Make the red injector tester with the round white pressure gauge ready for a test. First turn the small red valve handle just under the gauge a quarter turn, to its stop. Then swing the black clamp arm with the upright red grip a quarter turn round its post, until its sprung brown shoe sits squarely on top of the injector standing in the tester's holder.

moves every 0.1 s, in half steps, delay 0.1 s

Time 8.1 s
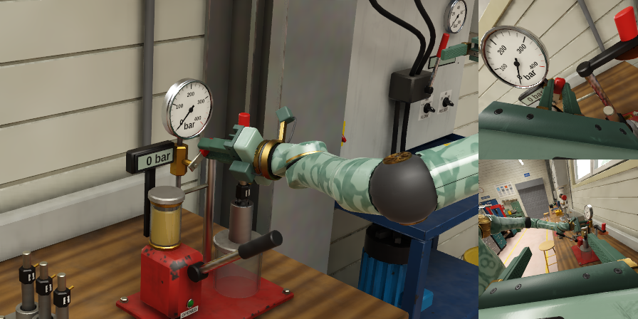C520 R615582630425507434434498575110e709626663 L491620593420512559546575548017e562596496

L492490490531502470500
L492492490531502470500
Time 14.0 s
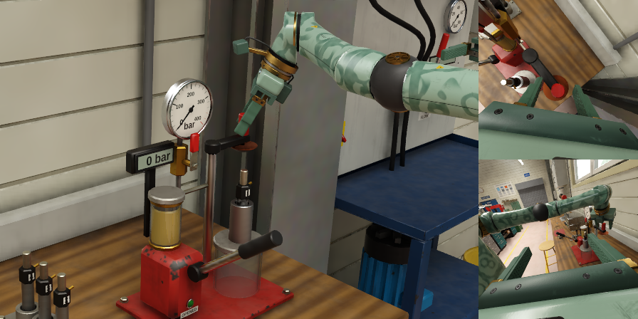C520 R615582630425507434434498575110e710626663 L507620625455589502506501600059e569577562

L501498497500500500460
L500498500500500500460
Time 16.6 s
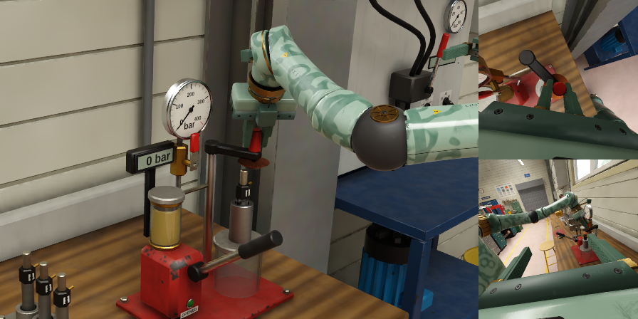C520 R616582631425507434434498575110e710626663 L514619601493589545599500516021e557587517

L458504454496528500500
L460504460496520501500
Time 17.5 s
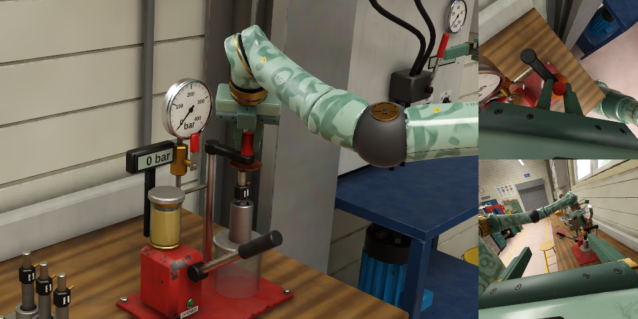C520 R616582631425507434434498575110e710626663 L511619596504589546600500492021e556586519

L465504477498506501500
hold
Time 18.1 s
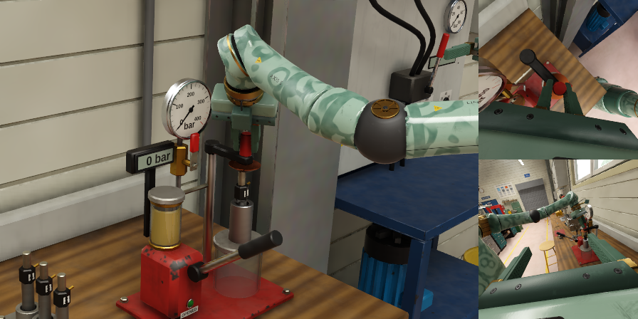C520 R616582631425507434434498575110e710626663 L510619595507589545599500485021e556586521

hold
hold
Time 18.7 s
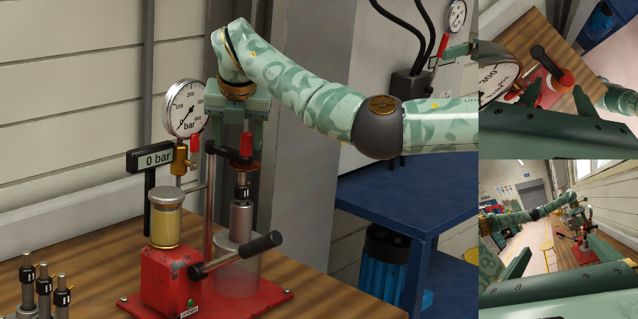C520 R616582631425507434434498575110e710626663 L507615591505590544599500487060e556583521

L522418437
L547426434
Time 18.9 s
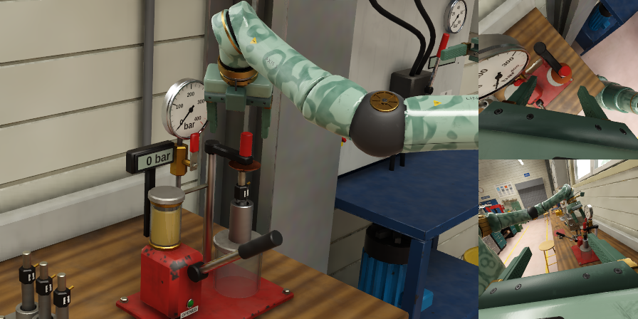C520 R615582630425507434434498575110e710626663 L507607585505590544599501487080e556580516

L560446440
L558466451501500497500
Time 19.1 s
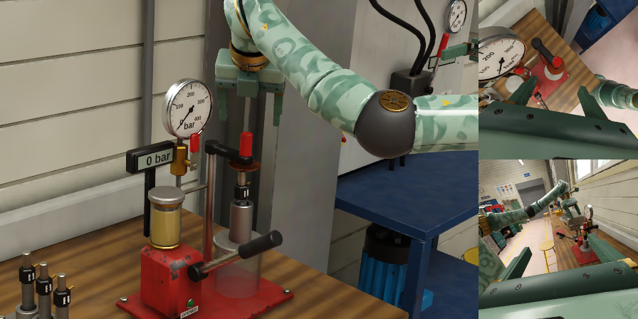C520 R615582630425507434434498575110e710626663 L513600578505590544599501488080e556578508

L541482469
L520494486
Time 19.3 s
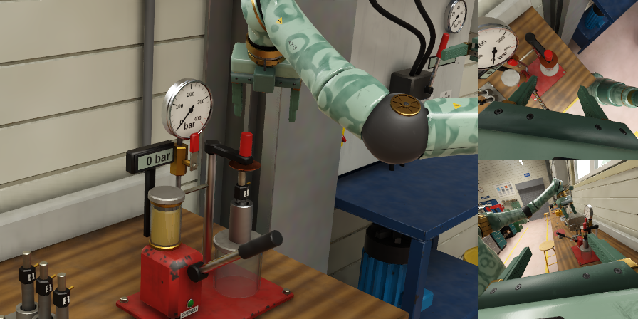C520 R615582630425507434434498575110e710626663 L519597574505589544599501488080e557577500

L507500497
hold
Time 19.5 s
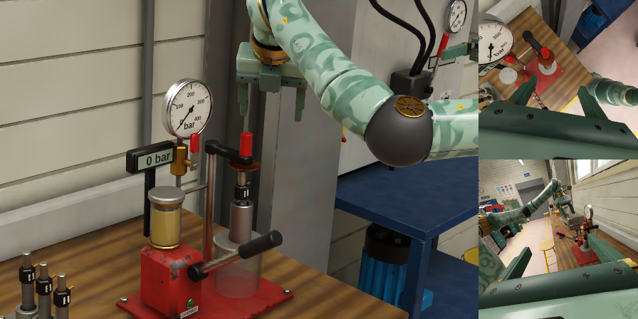C520 R615582630425507434434498575110e710626663 L520596573505589544599500488080e558577497

hold
hold
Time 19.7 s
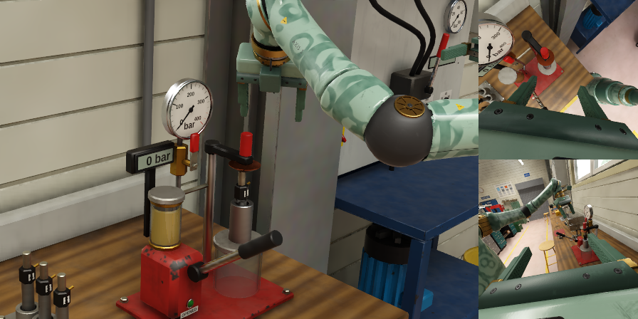C520 R615582630425507434434498575110e710626663 L520597573506589544599500488080e558577497

hold
hold
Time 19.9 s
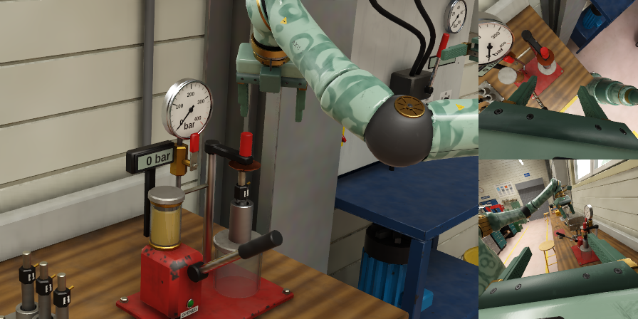C520 R615582630425507434434498575110e710626663 L520597573506589544599500487080e558577497

hold
hold
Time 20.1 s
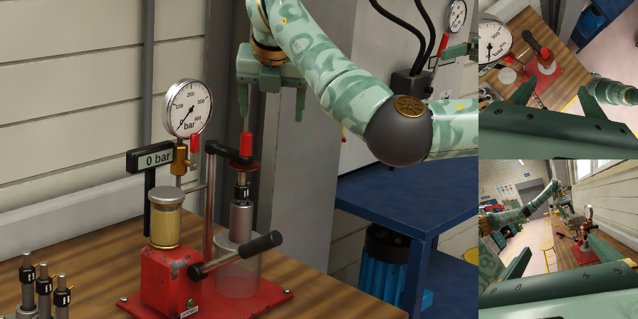C520 R615582630425507434434498575110e710626663 L520597573506589544599500487080e558577497

hold
hold
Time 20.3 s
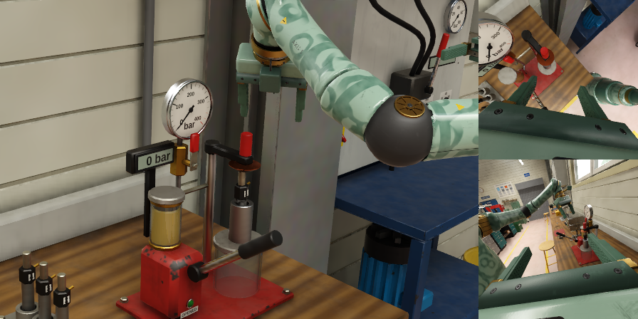C520 R615582630425507434434498575110e710626663 L520597573506589544599500487080e558577497

done
